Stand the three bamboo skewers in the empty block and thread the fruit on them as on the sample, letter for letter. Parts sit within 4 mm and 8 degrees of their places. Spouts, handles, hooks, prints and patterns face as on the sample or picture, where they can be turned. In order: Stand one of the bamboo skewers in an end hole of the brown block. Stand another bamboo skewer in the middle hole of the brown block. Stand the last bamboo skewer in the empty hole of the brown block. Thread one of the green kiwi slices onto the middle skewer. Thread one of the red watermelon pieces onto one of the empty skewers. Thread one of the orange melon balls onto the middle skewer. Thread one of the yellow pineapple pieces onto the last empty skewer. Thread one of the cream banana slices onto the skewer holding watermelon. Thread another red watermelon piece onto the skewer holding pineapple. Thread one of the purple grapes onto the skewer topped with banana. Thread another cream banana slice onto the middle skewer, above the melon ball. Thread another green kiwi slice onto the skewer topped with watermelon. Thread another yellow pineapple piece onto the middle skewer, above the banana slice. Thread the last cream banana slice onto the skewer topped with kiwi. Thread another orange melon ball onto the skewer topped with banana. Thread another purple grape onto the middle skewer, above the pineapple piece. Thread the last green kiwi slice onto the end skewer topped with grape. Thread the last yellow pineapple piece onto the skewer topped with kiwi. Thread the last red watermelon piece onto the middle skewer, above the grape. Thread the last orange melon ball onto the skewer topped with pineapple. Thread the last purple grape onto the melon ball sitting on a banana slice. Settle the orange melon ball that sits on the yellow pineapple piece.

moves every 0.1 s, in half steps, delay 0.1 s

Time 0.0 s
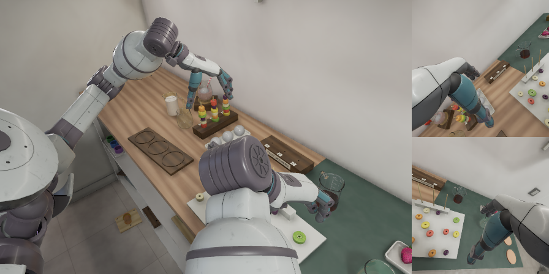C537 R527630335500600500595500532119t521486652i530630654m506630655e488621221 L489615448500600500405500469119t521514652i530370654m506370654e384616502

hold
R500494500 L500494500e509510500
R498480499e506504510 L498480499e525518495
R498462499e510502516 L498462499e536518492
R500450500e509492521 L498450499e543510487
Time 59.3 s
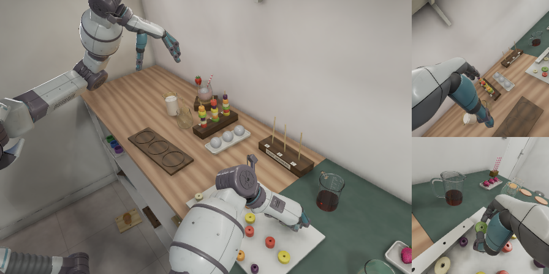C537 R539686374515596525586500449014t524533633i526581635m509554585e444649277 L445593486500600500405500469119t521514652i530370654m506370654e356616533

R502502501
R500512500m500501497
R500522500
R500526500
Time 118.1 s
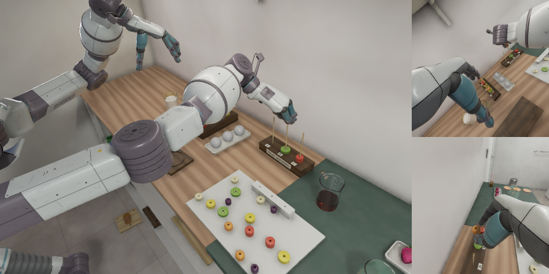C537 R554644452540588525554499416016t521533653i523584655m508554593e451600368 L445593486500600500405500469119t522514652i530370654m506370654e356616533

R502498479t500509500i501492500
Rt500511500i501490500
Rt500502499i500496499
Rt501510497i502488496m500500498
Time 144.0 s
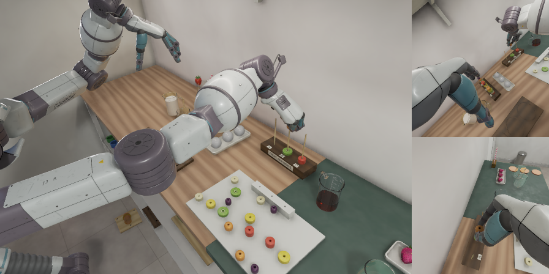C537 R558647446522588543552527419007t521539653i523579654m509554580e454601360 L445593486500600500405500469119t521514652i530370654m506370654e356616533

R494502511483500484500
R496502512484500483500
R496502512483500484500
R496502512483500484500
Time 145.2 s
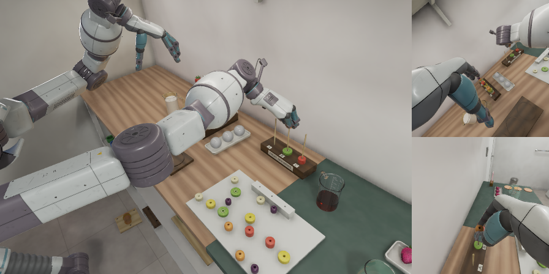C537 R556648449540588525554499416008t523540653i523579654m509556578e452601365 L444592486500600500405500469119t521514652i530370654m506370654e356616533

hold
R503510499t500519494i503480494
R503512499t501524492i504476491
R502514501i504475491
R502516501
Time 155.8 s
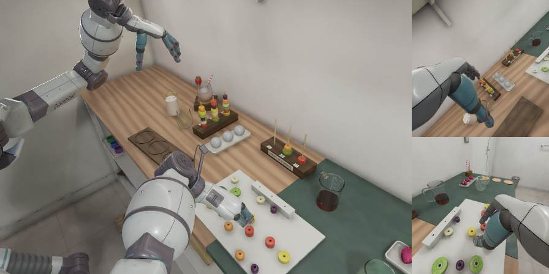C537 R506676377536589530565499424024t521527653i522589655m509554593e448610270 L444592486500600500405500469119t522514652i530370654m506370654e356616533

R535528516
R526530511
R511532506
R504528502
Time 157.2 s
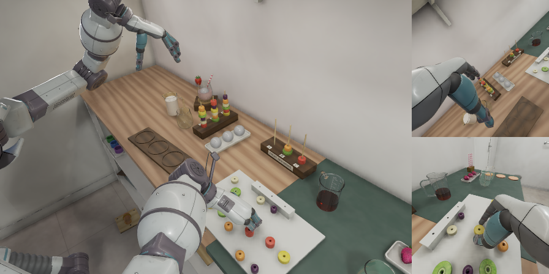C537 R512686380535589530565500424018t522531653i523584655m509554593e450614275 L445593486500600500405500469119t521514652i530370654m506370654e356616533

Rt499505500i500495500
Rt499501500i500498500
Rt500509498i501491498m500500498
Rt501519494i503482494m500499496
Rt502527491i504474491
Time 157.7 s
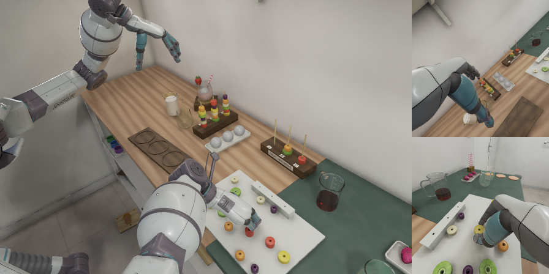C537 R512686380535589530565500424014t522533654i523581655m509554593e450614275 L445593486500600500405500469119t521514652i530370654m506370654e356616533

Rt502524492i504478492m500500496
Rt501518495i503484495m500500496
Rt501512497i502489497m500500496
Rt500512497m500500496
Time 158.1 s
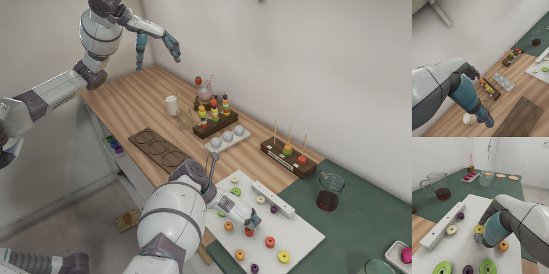C537 R512686379535589530565500424012t522535653i524580654m509554587e450614275 L445593486500600500405500469119t521514652i530370654m506370654e356616533

R502498501m500500496
R503480504m500500496
R506458514
R516440542500502500500t502512497m500501497
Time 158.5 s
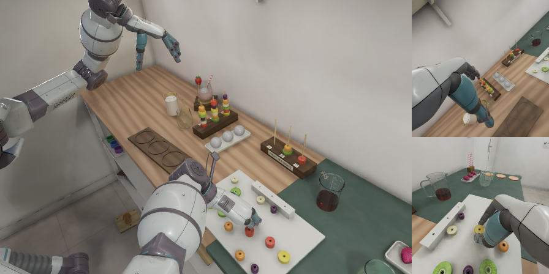C537 R512685380535589530565500424012t521535653i524580655m509554582e450614275 L445593486500600500405500469119t522514652i530370654m506370654e356616533

R528436571500504500500e527468569
R537442594500504500500t502513497i501487497
R541450603498506499500m500501499
R541452603498506499500
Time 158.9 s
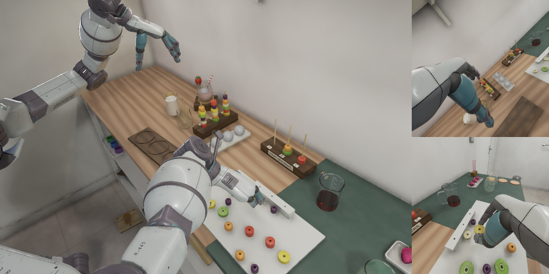C537 R517673392535589530564500423012t521535653i523580655m509555580e455608287 L444593485500600500405500469119t521514652i530370654m506370654e356616532

R540452600500506500500t502516496i502484495
R540450600t503519495i503481494
R539452602501504498500t503522494i503479493
R540454600499506497500t504524493i504477493
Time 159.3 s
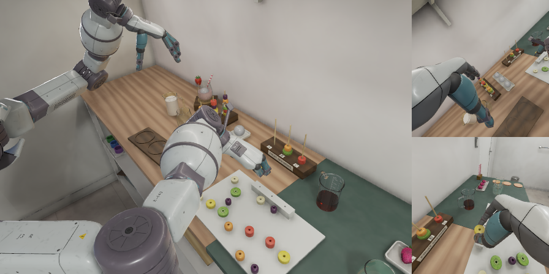C537 R526663413536589528561500421013t521535653i523580655m509556579e459605310 L445593486500600500405500469119t522514652i530370654m506370654e356616532

R540454600501506498500t503527491i504474491
R542452601501506498500
R542452601
R540454600499504497500t504526492
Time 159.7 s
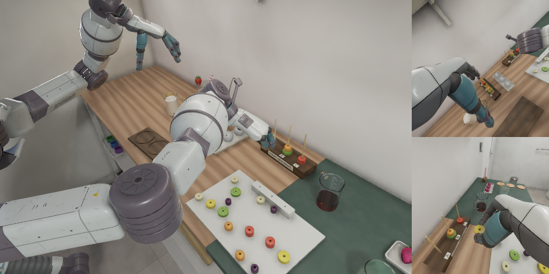C537 R534653434537589526558500418012t521535653i523580655m509556579e459601334 L445593486500600500405500469119t521514652i530370654m506370654e356616533

R537456594499506497500
R528466576
R520476551
R513488523502502496500
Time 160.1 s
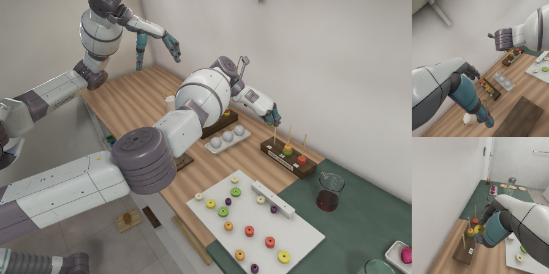C537 R541645453538589524555500416012t522535653i523580655m509556579e454598360 L445593486500600500405500469119t522514652i530370654m506370654e356616532

hold
Rt503520494i503481494m500500499
Rt503513497i502487497
R503500504t502512497i501489497
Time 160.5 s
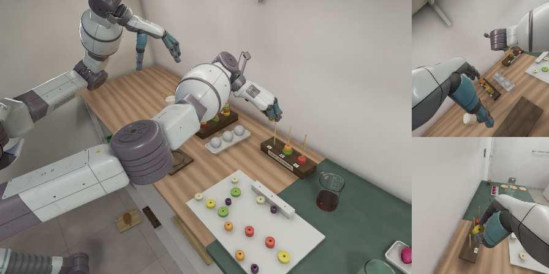C537 R543643455539589525554500416012t522535653i523580655m509556579e452598364 L445593485500600500405500469119t522514652i530370654m506370654e356616532

R513504518
R524506531501500498500i502488497
R524510533t501513497i502486496
R516510522t502516496i503484495
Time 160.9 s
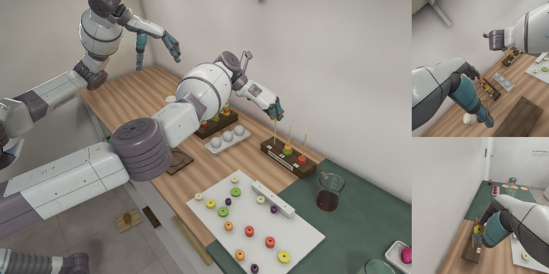C537 R546644458539589525554500416013t522535653i523581655m509556578e450599370 L445592485500600500405500469119t522514652i530370654m506370654e356616533

R508512511t502519495i503481494m500500501
R504512502t502513497i502488497m500501500
R501512498i501489497
R498512499
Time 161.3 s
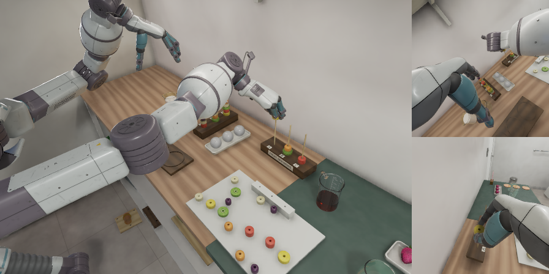C537 R548646462540588525554500416013t522535653i523580655m509556578e448601375 L445593486500600500405500469119t521514652i530370654m506370654e356616533

R500512500
R500514500t501514497i502487497m500499501
Rt500517496i502484496
Rt500519495i503482495
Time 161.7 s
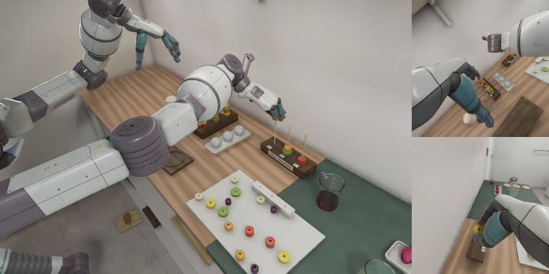C537 R547647461540588525554499416013t524535653i523580655m509556578e448601374 L444592486500600500405500469119t521514652i530370654m506370654e356616533

Rt500521494i503479493
Rt501524493i504476492
Rt501526492i504474491
R500504500
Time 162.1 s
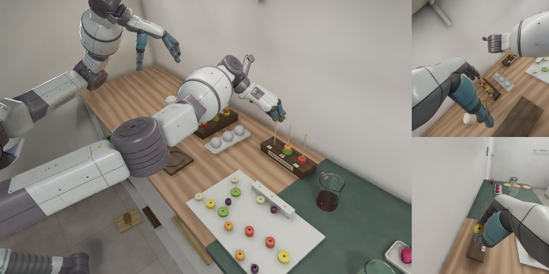C537 R548648461540588525554499416012t523535653i523580655m509555579e448602374 L445593486500600500405500469119t521514652i530370654m506370654e356616533

R500506500
R502508501
R502508501
R500508500
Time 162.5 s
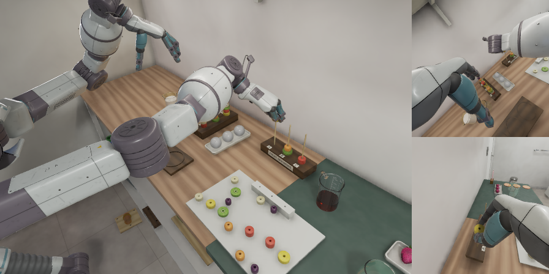C537 R548648461540588525554499416012t522535653i523580655m509555579e448602374 L444592486500600500405500469119t521514652i530370654m506370654e356616533

R500510500
hold
hold
hold
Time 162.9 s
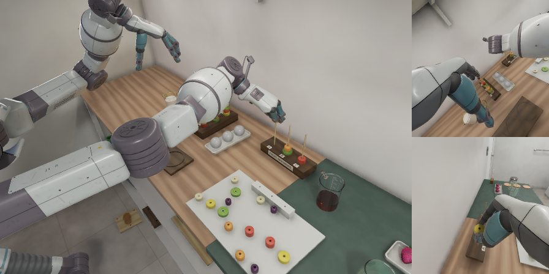C537 R548649461540588525554499416012t522535653i523580655m509555579e449602374 L444592486500600500405500469119t522514652i530370654m506370654e356616533

R502506501
R502508501
R500508500
R500510500
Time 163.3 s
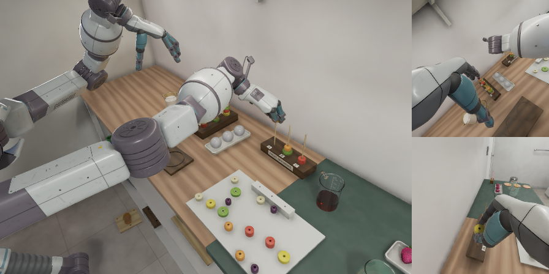C537 R548650461540588525554499416012t522535653i523580655m509555579e448602374 L444593486500600500405500469119t521514652i530370654m506370654e356616533

hold
R502510501
hold
hold
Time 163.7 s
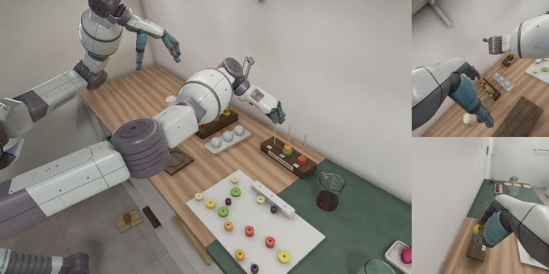C537 R548650461540588525554499416012t522535653i523580655m509555579e448603374 L444592486500600500405500469119t522514652i530370654m506370654e356616533

hold
R501502498t503523493i504478493
R502500501t501510498i501491498
R502498501t500499500i500501500
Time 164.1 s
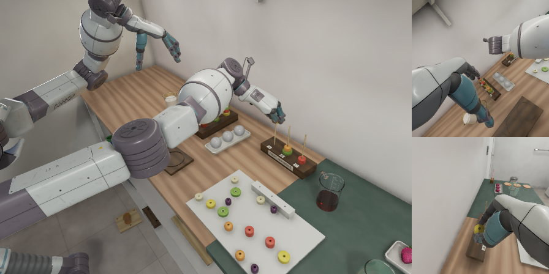C537 R548650461540588525554500416012t522535653i523580655m509555579e448603374 L445593486500600500405500469119t521514652i530370654m506370654e356616533

R502496501
Rt500499500
R500494500i500500499
R496480503t500498500i500502500
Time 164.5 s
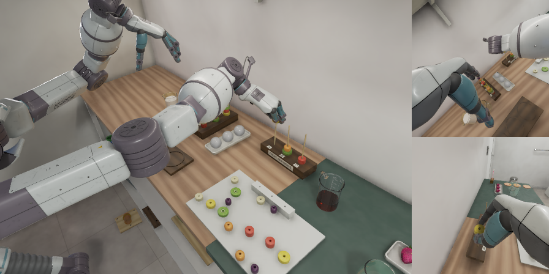C537 R548650462540588525554500416016t522533653i523582655m509556579e448603375 L445593486500600500405500469119t522514652i530370654m506370654e356616533

R495466506t500495500i499506500m500499503
R495472506i499506500m500499507
Rt500497500i500504500m500498509
R500500500i500501500m500499509
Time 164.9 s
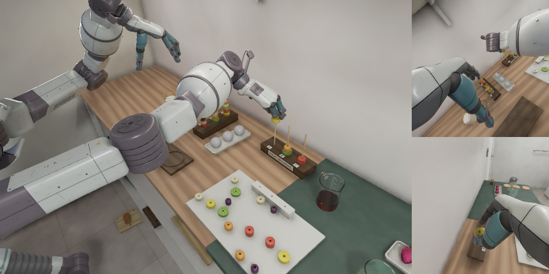C537 R547645462540588525554500416022t522528654i522587655m509554583e448600376 L444592486500600500405500469119t521514652i530370654m506370654e356616533

Rm500500507
hold
hold
R499500497t500505500i500497500m499501501
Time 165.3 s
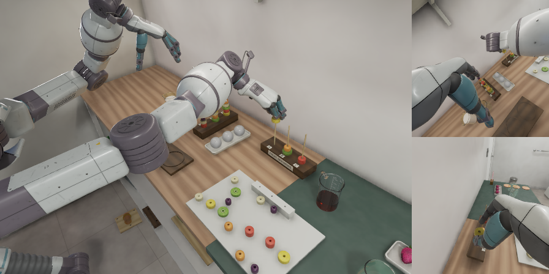C537 R547645462540588525554500416022t521528653i522588655m509554592e448600376 L445593486500600500405500469119t521514652i530370654m506370654e356616533

Rt500508500i501494500
Rt500511500i501491500m500500501
Rt500511500i501489500
R500504500t500502499i500498499
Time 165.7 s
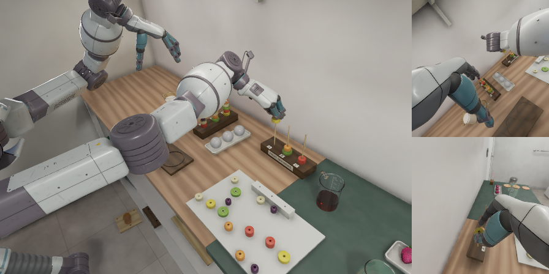C537 R547645462540588525554500416011t522537654i523581655m508554593e448600375 L445593486500600500405500469119t522514652i530370654m506370654e356616533

R500508500t501510497i502490497m500500498
R501514498t500501500i500499500m499500500
R501518498
R500520500t499499501i499502502m500500501
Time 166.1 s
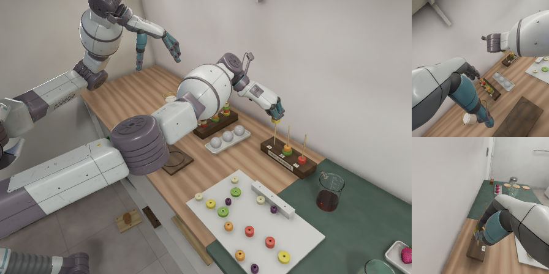C537 R547647462540588525554499416000t522543652i524574654m508554592e448601375 L445593486500600500405500469119t521514652i530370654m506370654e356616533

R500520500i500498501
Rt499508498i501492498m501500498
R502518501t500518494i503481493m500500496
Rt501523492i504477491
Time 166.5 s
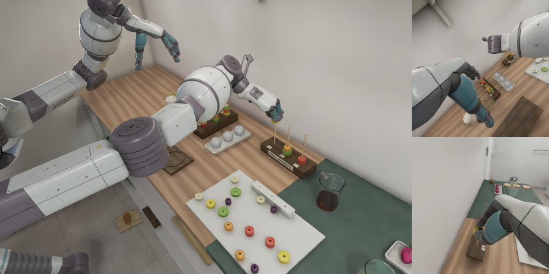C537 R547648462540588525554499416000t523544653i524573655m509554592e448602374 L444592485500600500405500469119t522514652i530370654m506370654e356616533

R504516502t500521493i503481493m500500496
R504518502t500519494i503483494m500500496
R504534502t500517494i502485494m500500496
R503554504t500514495i502487495m500500496
